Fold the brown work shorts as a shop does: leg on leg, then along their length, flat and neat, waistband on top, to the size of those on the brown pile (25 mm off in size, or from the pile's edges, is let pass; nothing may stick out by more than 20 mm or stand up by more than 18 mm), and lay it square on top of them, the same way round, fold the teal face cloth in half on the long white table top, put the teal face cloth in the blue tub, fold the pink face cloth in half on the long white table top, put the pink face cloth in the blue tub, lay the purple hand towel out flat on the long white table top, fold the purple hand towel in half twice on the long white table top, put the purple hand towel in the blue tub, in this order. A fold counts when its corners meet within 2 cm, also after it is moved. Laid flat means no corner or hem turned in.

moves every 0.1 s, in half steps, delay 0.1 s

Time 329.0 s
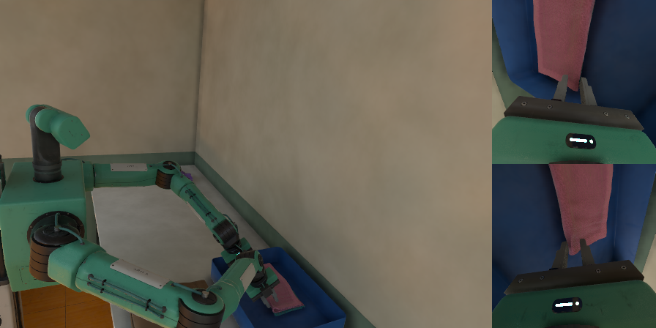C519 R544709499546586521578449537028e487641402 L521709547546586522422551463028e429636592

R482476493494500512500 L482474493494500512500
R486470495492500516500 L485472497492500516500
R493460498491500517500 L492462496492500516500
R494458499491500517500 L494458499491500517500
R493456501492500516504 L494456499491500517503
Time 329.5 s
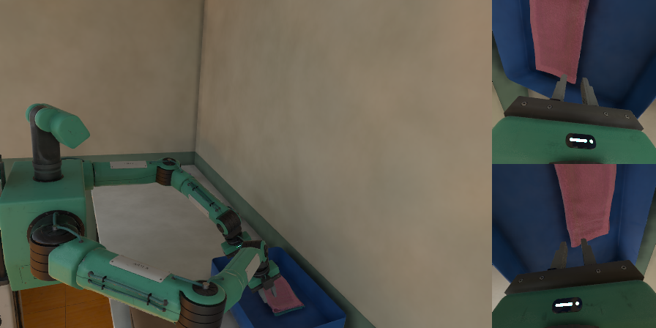C519 R542701498533593515584463540028e488636405 L519701546533593516416537460028e428632592

R496458501494500515500 L496458501494500515500
R498460504494500512500 L497460502496500511500
R499462508495500509500 L501460507496500511500
R503460513495500509500 L503462513496500511500
R504460515495500509500 L503462518495498509500
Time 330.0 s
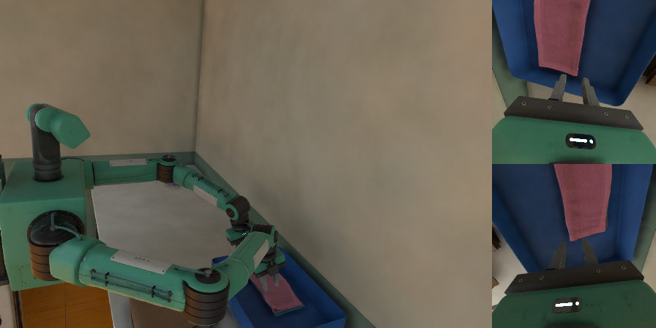C519 R542690499522597510588476541032e490631410 L519690547521597511412524458031e429628591

R505462519495500509500 L505464519495498509500
R506466521495500509500 L506466518496500508500
R506470518496500508500 L506468518496500508500
R504474515498500507500 L505474516498500507500
R501480512498500504500 L501482512498500504500
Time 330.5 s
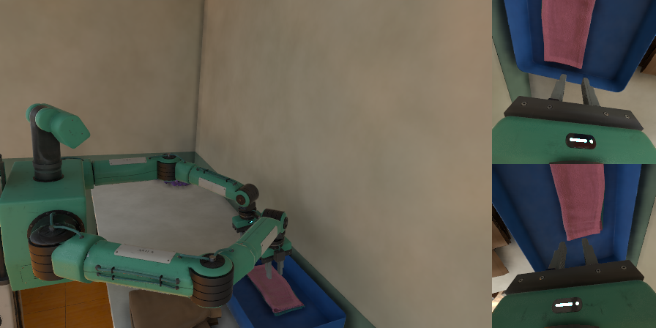C519 R544682504514599507589485542032e492627419 L521682552513599507411515457031e430626588

R501490507 L498492507
L498496504
hold
hold
hold
hold
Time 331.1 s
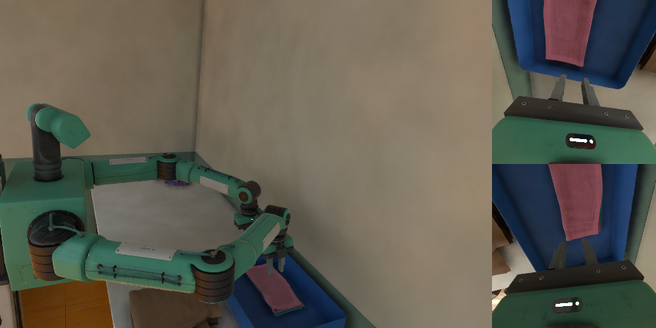C519 R544681505513599506589486542032e492627420 L522681552513599506411514457031e430626588

B500502500
B501506501
B502512502
B503519504
B504527505
B505533507
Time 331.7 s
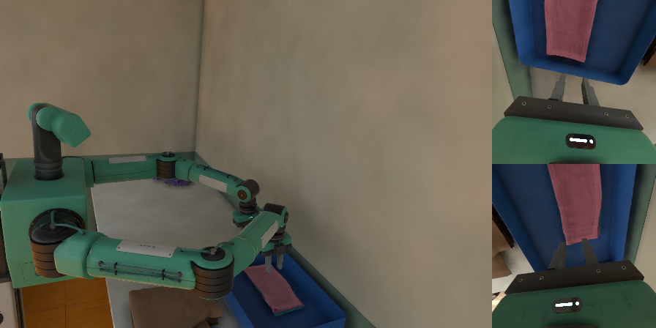C519 R543681511513599506589486543032e491627426 L520681558513599507411514456031e428626594

B506538508
B506544509
B507549509
R496496501 B508554511
B508558512
